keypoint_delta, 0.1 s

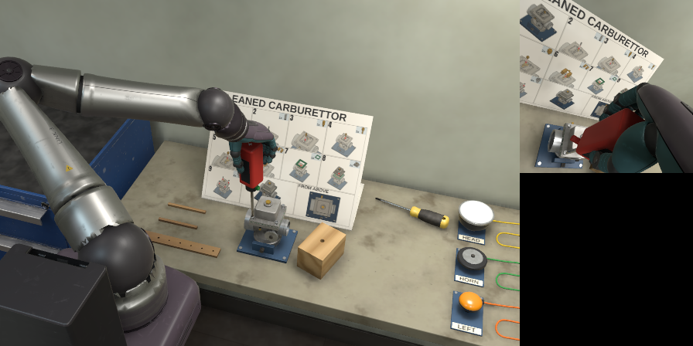R -30 818 991, 1 100 -1, 61 0 79, 36, tips 14 20 124, 21 71 126, 4 72 125, -12 72 122, -28 68 109. Base. Camera 1097, 0 65 76, 100 0 0

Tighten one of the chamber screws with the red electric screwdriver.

R499498501510499512492499489t500534489i499480495m500491497r501494499l500501500 B500500500
